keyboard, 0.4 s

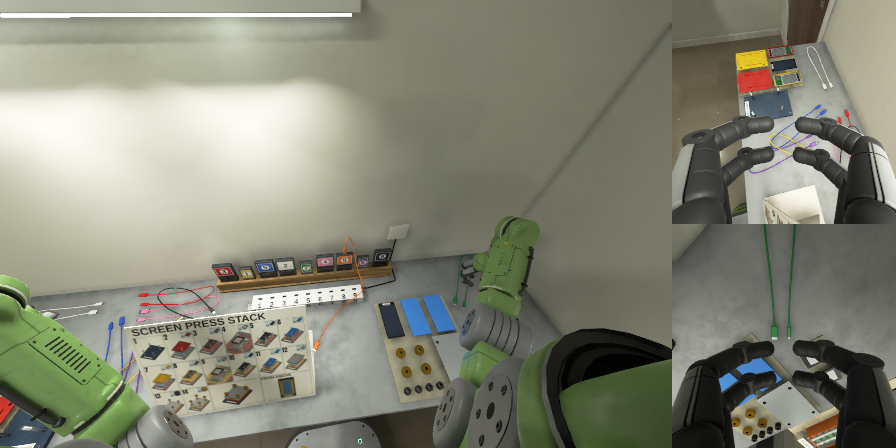R 478 679 411, 0 100 -1, 88 0 -48, 17, tips 18 -17 131, 18 17 130, -18 16 130, -18 -16 130. L -633 476 149, -64 76 7, 10 0 99, 20, tips 18 18 131, 18 -18 130, -18 -18 130, -18 18 130. Base. Camera 805, 0 69 72, 100 0 0

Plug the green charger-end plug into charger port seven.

R> a1 f45 w26 e1 L> f1 w2 x1
